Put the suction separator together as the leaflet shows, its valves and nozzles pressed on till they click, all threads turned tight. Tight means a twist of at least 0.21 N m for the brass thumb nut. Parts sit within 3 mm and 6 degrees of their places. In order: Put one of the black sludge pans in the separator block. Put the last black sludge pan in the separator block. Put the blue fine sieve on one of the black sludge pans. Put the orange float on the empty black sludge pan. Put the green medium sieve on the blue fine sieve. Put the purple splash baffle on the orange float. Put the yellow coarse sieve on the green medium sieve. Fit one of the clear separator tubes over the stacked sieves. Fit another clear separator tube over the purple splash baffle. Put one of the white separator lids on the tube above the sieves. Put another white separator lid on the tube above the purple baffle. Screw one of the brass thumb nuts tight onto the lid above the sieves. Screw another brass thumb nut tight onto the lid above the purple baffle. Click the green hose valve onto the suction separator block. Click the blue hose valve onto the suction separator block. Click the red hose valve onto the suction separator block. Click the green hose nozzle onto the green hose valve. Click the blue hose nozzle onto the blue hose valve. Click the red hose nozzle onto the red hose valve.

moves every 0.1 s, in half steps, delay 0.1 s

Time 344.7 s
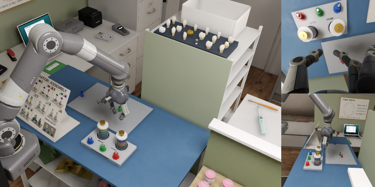C539 R486778551499600500435499576032t500471676i530623658m500527678r470623659e421648507

R501526605502518499500
R500530603501518497500
R500534603501516497500
R500542599502514499500
R502552591502514499500
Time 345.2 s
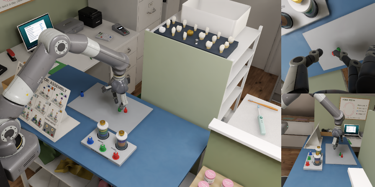C539 R485787583500600499450500587032t500471676i530623658m500527678r470623659e425667528

R502554569502510499500
R502548538502506499500
R502534515
R502516503
hold
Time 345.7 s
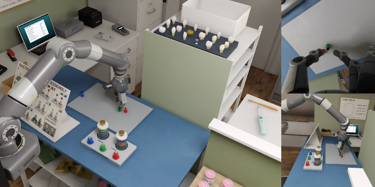C539 R486798596500600499456501590032t500471676i530623658m500527678r470623659e426678536

hold
hold
hold
hold
R500520500r500502498
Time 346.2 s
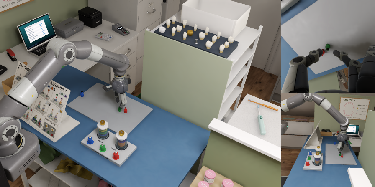C539 R486799596500600500456500590032t500471676i530623658m500527678r470623659e427678536

R500538500t500504499i500500499m500493498r500501499
R502544499t500502500i500501498m500498500r500502498
R501532502t500505499i500501499m500492498r500501499
R500518500t500500501i500504496m500502501r500503497
R500506500r500504496
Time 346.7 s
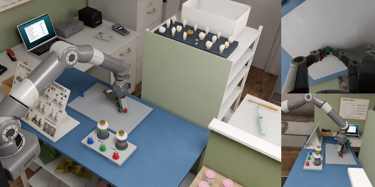C539 R486807596500600500456500590024t500474675i530620661m500521677r470621660e428683537

hold
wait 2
Rt500505500m500495500r500503497
hold
Rt500505500
Rt500505500m500495500
